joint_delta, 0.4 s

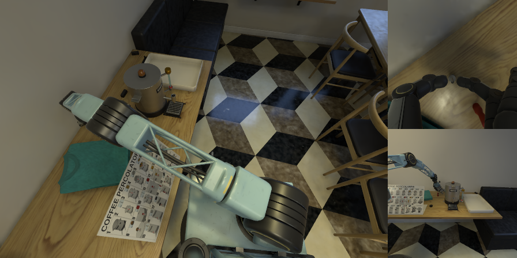R joints -68 76 -13 47 5 40 111, 537 868 41, 26 21 -94, 67 -74 2, 18, tips 0 -22 158, 30 125 156, 0 19 160, -30 124 157. Torso joints 571. Base. Camera 7 210 925, 50 4 -86, 8 -100 0

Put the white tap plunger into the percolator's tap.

R500506500498501494500492t500503499i500496503m500493498r500498501 B500500500
